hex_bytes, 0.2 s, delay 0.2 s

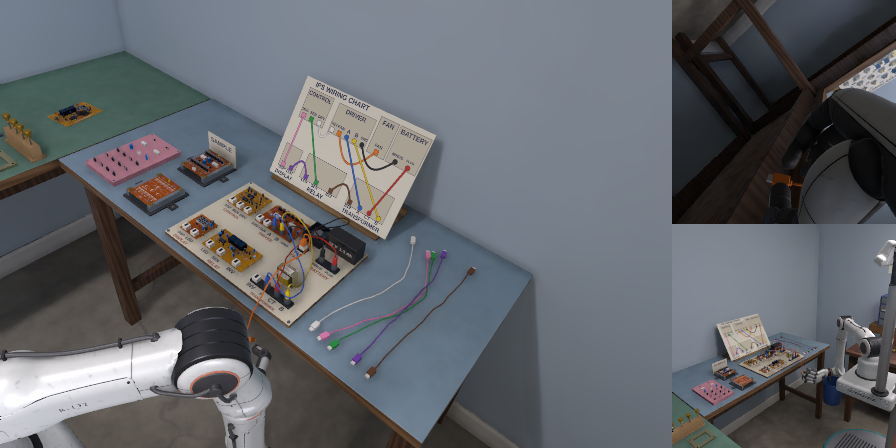R -99 997 666, 32 -18 93, -90 24 36, 8, tips 25 45 155, 25 88 157, 9 62 105, -14 57 94, -30 55 85. Base. Camera 1719, 7 66 74, 99 -11 0

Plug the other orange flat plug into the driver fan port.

7ED80183880980A7FEEFA800800800800800800800800800800800800800800800800800800
